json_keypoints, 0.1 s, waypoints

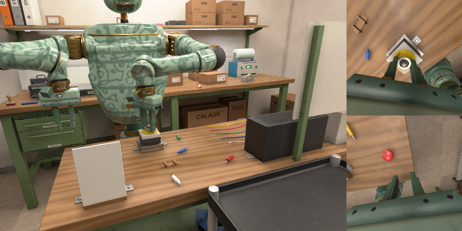R 435 -223 117, -1 -1 -100, 13 -99 0, 30. L 435 53 81, 1 1 -100, -78 -62 -2, 31. Camera 1157 4 361, -93 18 -32, 20 98 -3
{"right": {"points": [435.9, -222.6, 237.4, 431.9, -198.5, 117.3, 438.6, -248.0, 117.6]}, "left": {"points": [433.8, 51.7, 201.0, 415.6, 37.0, 80.6, 455.3, 68.5, 81.4]}}

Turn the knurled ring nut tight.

{"right": {"points": [435.9, -223.9, 237.4, 431.6, -198.2, 117.6, 438.5, -247.8, 117.2]}, "left": {"points": [433.3, 50.9, 201.0, 414.7, 54.6, 80.7, 455.9, 51.6, 81.3]}}
